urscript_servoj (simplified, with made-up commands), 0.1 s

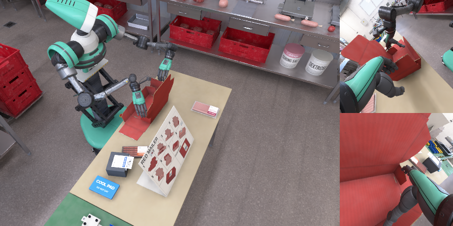R joints 51 17 -50 96 10 -106 87, 549 -77 871, 2 12 -99, 74 -67 -7, 96, tips 15 -37 106, 22 133 105, 3 132 108, -13 131 104, -31 125 83. L joints 52 35 -24 82 88 -92 -59, 538 186 945, 1 -14 -99, -9 99 -14, 55, tips 14 -12 125, 21 -82 126, 4 -82 125, -13 -82 122, -28 -84 109. Torso joints 248. Base. Camera 1261 -934 2119, -33 56 -77, 86 51 1
right: servoj([0.8863, 0.2942, -0.8714, 1.6675, 0.1794, -1.8424, 1.5201])
right: rq_move(0)
right: set_thumb([0.015, -0.037, 0.106])
right: set_index([0.022, 0.133, 0.105])
right: set_middle([0.003, 0.132, 0.108])
right: set_ring([-0.013, 0.131, 0.104])
right: set_little([-0.031, 0.125, 0.083])
left: servoj([0.9088, 0.6184, -0.4233, 1.4268, 1.5331, -1.6132, -1.0352])
left: rq_move(110)
left: set_thumb([0.014, -0.012, 0.125])
left: set_index([0.021, -0.082, 0.126])
left: set_middle([0.004, -0.082, 0.125])
left: set_ring([-0.013, -0.082, 0.122])
left: set_little([-0.028, -0.084, 0.109])
set_torso([0.248])
set_base([0.000, 0.000, 0.0000])

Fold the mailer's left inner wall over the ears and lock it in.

right: servoj([0.8592, 0.3032, -0.8652, 1.6738, 0.1926, -1.8373, 1.5231])
right: set_index([0.020, 0.126, 0.110])
right: set_middle([0.004, 0.130, 0.109])
left: servoj([0.9149, 0.6139, -0.4263, 1.4158, 1.5308, -1.6137, -1.0391])
left: rq_move(108)
left: set_thumb([0.015, -0.012, 0.125])
left: set_index([0.021, -0.081, 0.126])
set_base([0.000, 0.000, -0.0002])
